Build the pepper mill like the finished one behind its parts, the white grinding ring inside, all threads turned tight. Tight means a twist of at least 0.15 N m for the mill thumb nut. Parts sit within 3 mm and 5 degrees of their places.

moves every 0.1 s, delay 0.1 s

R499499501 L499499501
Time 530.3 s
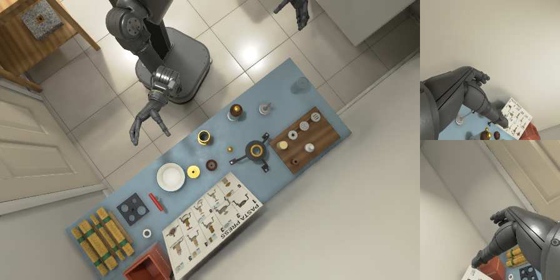C584 R462699273529502404409470471080t513490603i518589604m503590605r489590602l476588586e461778339 L570704373457506410410487542080t513510603i518411604m503411605r489410602l476412586e549750476

B503496497
B510487489
L499500498 B518476478
R499504493 B526465468
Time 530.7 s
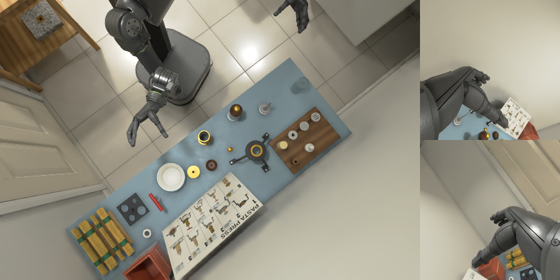C584 R460697271527502404408470474080t513490603i518589604m503590605r489590602l476588586e461778336 L570704368455506411411487544080t513510603i518411604m503411605r489410602l476412586e551750472

B531457462
B533453459
B533453460
B530458463
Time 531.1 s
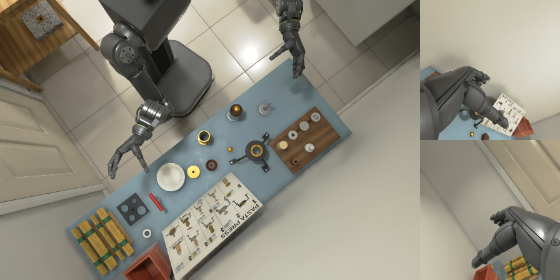C584 R444699244516503401406470484080t513490603i518589604m503590605r489590602l476588586e453778313 L565705327445506417417487554080t513510603i518411604m503411605r489410602l476412586e557750438

B524466470
B516477479
B508490491
hold
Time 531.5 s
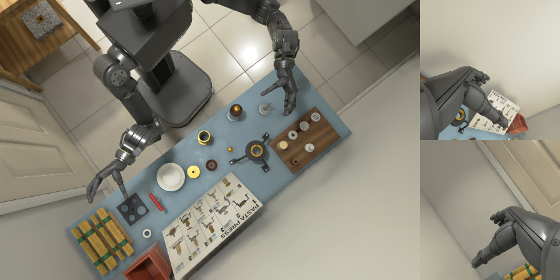C584 R430699227508503400405470492080t513490603i518589604m503590605r489590602l476588586e444778294 L557705301439507421421487560080t513510603i518411604m503411605r489410602l476412586e560750409

hold
hold
hold
hold
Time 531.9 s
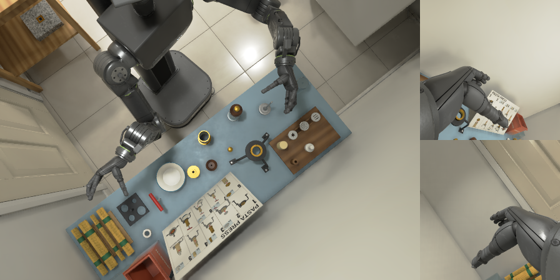C584 R431698230508502400405470492080t513490603i518589604m503590605r489590602l476588586e444778293 L558704304439506421421487560080t513510603i518411604m503411605r489410602l476412586e560750408

hold
hold
hold
R499499501
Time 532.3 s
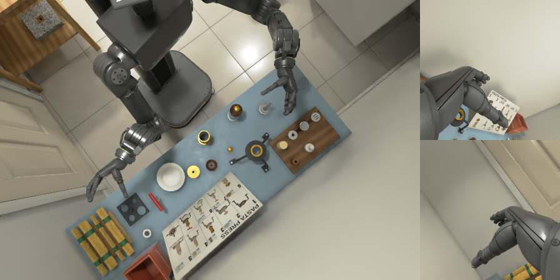C584 R431699229508502400405470492080t513490603i518589604m503590605r489590602l476588586e444778293 L558704303439506421421487560080t513510603i518411604m503411605r489410602l476412586e560750408

hold
hold
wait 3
Lr500504501
Li501500500m501500500r500524499l501513505
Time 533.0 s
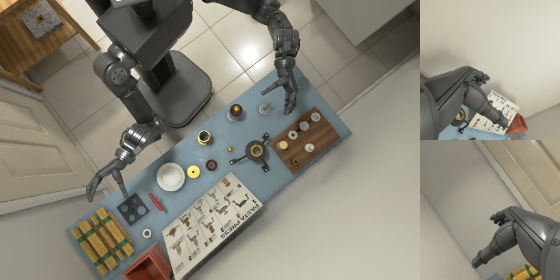C584 R431699229508502400405470492080t513490603i518589604m503590605r489590602l476588586e444778293 L558704303439506421421487560080t513510603i518411604m503411605r489410602l476412586e560750408

Li502500500r501551481l504539502
Lm502500500r502550460l506553481
Lr503529457l505540461
Lr502508474l503517465
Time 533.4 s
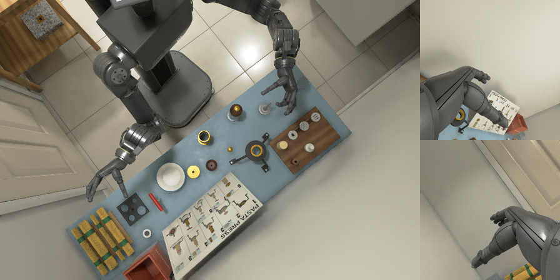C584 R431699229508502400405470492080t513490603i518589604m503590605r489590602l476588586e444778293 L558704303439506421421487560080t513510603i519411604m504411605r490459585l479451587e560750408

hold
Lr500500498l500499494
Lr500499497l500499497
Rr500496501
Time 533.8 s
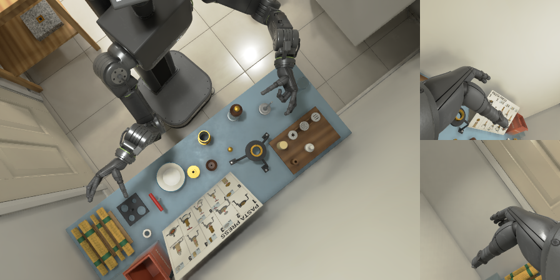C584 R431699229508502400405470492080t513490603i518589604m503590605r489590602l476588586e444778293 L558704303439506421421487560080t513511603i520411604m505411605r492467558l482468551e560750408

Ri501500500m501500500r500476499l501487505 Lr500500498
Ri502500500r501449481l504461502 Lr500500499
Rm502500500r502450459l506447481
Rr503471456l505460461
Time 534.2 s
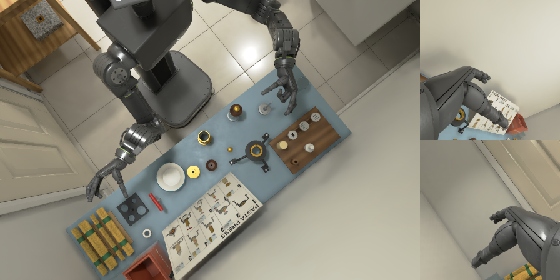C584 R431699229508502400405470492080t513490603i519589604m504590605r488550594l478561591e444778293 L558704303439506421421487560080t513511603i520411604m505411605r492466556l482467550e560750408

Rr502493472l503483465
hold
Rr500501497l500501494
R498503499t500504501i500493501m500496500r500500499
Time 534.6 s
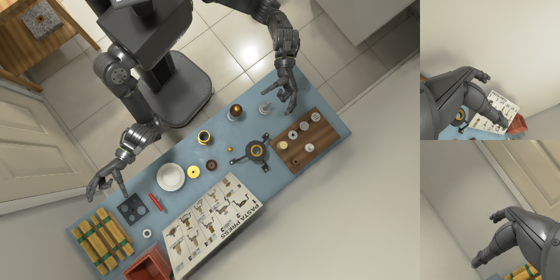C584 R431699229508502400405470492080t513489603i520589604m505590605r492533557l482532553e444778293 L558704303439506421421487560080t513511603i520411604m505411605r492466556l482467550e560750408

R497511494501499500500t500510501i500487501m500490500
R494524487502498501500t500511501i500486501m500488500
R491538479503497501500t500513500i500489500m500488500
R488550473504496502500t500511500i500496500m500489500e463522526
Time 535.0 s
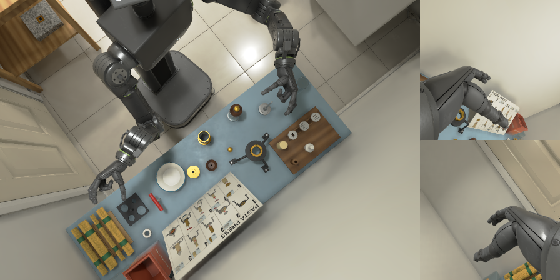C584 R430703226509504400405470490065t513500605i520575606m505579605r492534556l482532551e443780295 L558704303439506421421487560080t513511603i520411604m505411605r492466556l482467550e560750408

R486558469506495502500t500505500i500496500m500495500e450520525
R485561467508493503500i500501500m500499500e447517523
R484563466510492503500t500509500i500496500m500497500r500500499l500501499e453512521
R484563465512490504500t500501500i501500500m500499500
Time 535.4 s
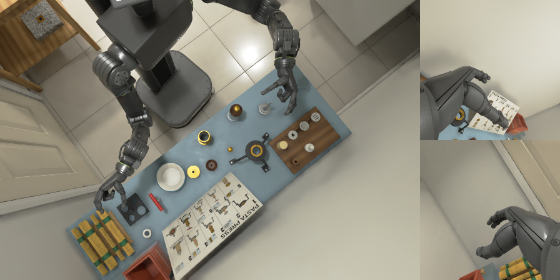C584 R427721216515510402407468483052t513507605i520572606m505572605r492533556l482532551e429787303 L558704303439506421421487560080t513511603i520411604m505411605r492466556l482467550e560750408

R484563465514488505500t500507500i500496500m500496500
R484561466516486505500t500498500i500499500m500499500
R485558467517485506500r500500501
R485553469518484506500i500501500
